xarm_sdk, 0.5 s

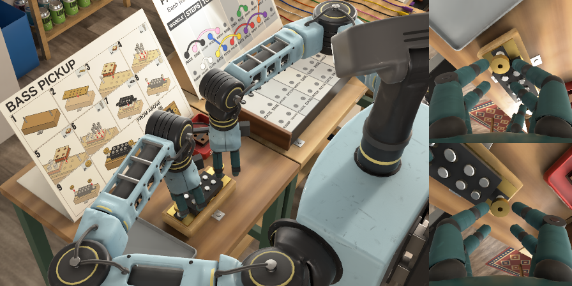R 381 -88 76, -5 -4 -100, 65 -76 0, 29, tips 18 -23 131, 19 23 131, -19 23 131, -19 -23 131. L 386 45 77, -7 -11 -99, 86 -51 0, 30, tips 19 23 131, 19 -23 131, -19 -23 131, -19 23 130. Base. Camera -73 584 1016, 40 -55 -73, -80 -60 1
right.set_servo_cartesian([381.5, -87.8, 75.8, 180.0, 3.9, 40.2])
right.set_gripper_position(224)
right.move_thumb(18.2, -22.7, 130.9)
right.move_index(18.6, 23.0, 131.3)
right.move_middle(-18.6, 22.5, 130.7)
right.move_ring(-18.6, -22.8, 130.7)
left.set_servo_cartesian([385.8, 44.9, 77.4, -180.0, 7.5, 59.4])
left.set_gripper_position(227)
left.move_thumb(18.9, 23.2, 131.0)
left.move_index(18.6, -22.9, 131.2)
left.move_middle(-18.6, -23.0, 131.1)
left.move_ring(-18.6, 22.7, 130.5)
base.move(0.0, 0.0, 0.0)

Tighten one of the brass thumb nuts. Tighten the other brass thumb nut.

right.set_servo_cartesian([402.3, -92.0, 75.7, 180.0, 3.6, 115.8])
right.set_gripper_position(222)
right.move_thumb(18.1, -22.7, 130.9)
right.move_index(18.6, 22.9, 131.4)
right.move_middle(-18.6, 22.1, 130.7)
right.move_ring(-18.6, -23.2, 130.8)
left.set_servo_cartesian([406.9, 47.2, 76.7, -180.0, 7.1, 135.1])
left.set_gripper_position(226)
left.move_thumb(18.9, 23.5, 131.0)
left.move_index(18.6, -22.5, 131.1)
left.move_middle(-18.6, -22.5, 130.4)
left.move_ring(-18.6, 22.9, 130.6)
base.move(0.0, 0.1, 0.0)
